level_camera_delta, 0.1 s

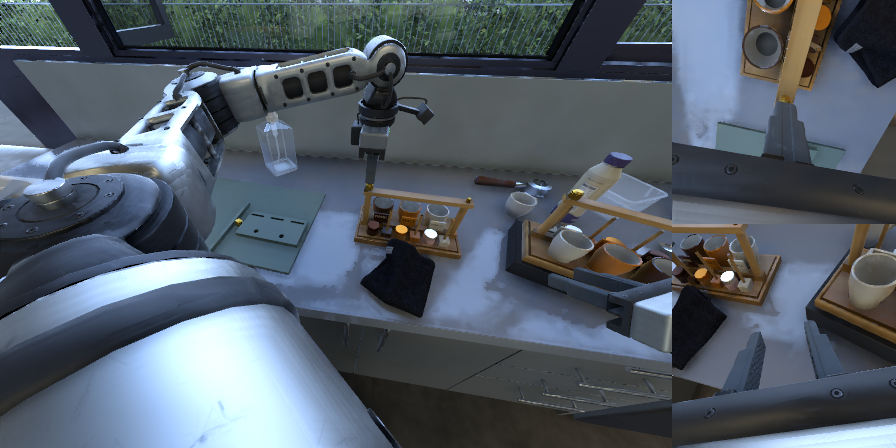R 377 316 191, -19 58 80, 97 0 23, 41. L 76 277 424, 1 100 0, -21 1 -98, 0. Base. Head 48 45. Camera 439, 0 71 71, 100 0 0

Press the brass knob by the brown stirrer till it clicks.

R500500500 L500506500 B500500500
